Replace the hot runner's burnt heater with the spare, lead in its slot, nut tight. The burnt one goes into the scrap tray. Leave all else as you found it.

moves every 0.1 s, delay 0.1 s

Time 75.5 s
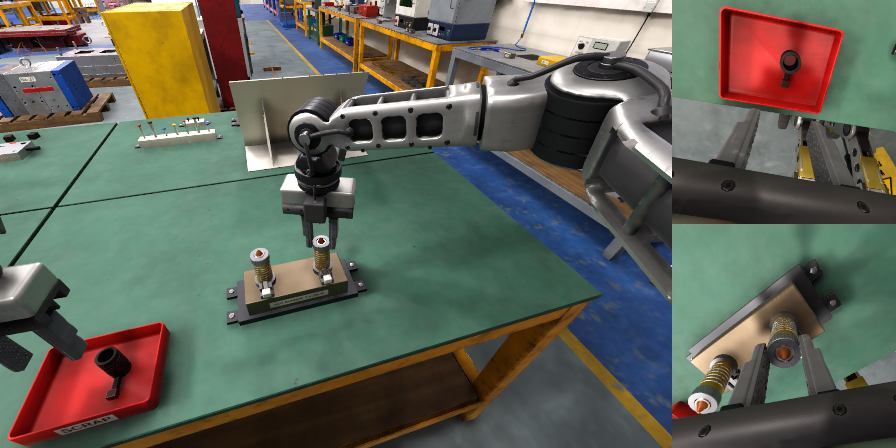C541 R492594343500600500590500456030e558526317 L414587289500600500598500521048e369531232

R500500500500557500500
R499500500500557500500
R499500500500557500500
R499500500500557500500
R499500500500557500500
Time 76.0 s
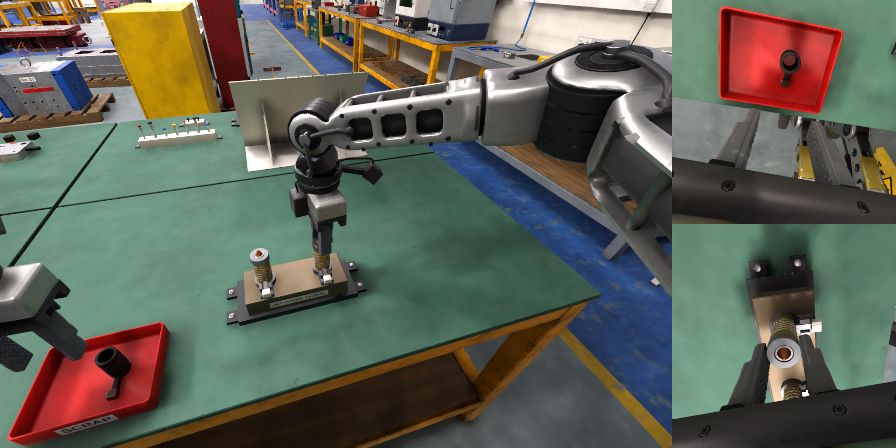C541 R492594343500600500505500400030e558524317 L414587289500600500598500521048e369531232

R499500500500557500500e497493499
R499500500500557500500
R499500500500557500500
R499500501500557500500
R499500501500557500500
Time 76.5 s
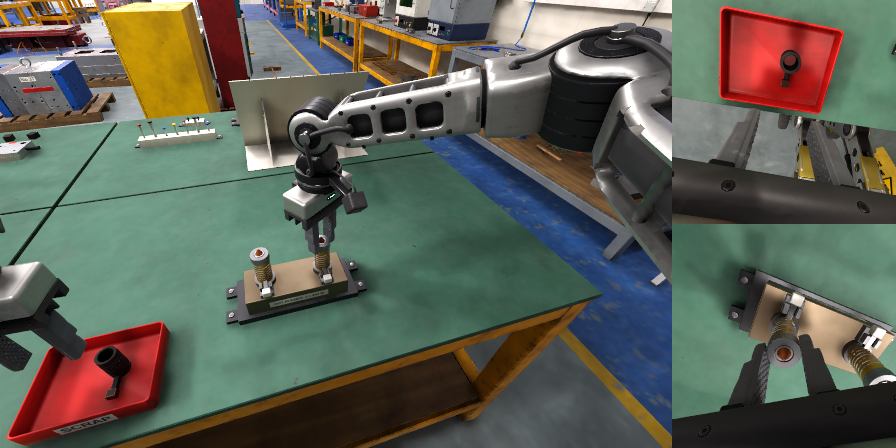C541 R492594342500600500415500447030e557520317 L414587289500600500598500521048e369530232

R499500501500557500500
R499500501500557500500e496492499
R500500501500557500500
R500500501500557500500
R500500501500557500500
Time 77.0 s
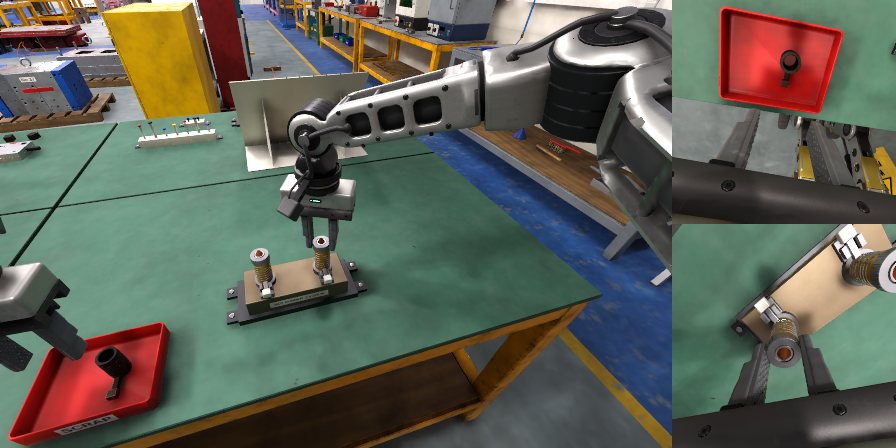C541 R492594342500600500413500549030e555517316 L414587289500600500598500521048e369531232

R500500501500557500500
R500500501500557500500
R500500501500558500500e494490498
R500500501500554500500
R500500501500533500500
